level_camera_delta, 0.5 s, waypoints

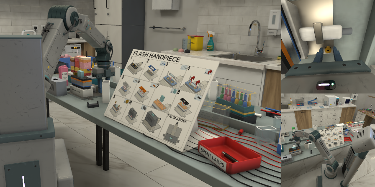R -182 358 1421, 0 100 0, 75 0 66, 32. Base. Camera 384, 1 25 97, 100 -2 0

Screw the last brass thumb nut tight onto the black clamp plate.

R500493500499500500480 B500500500
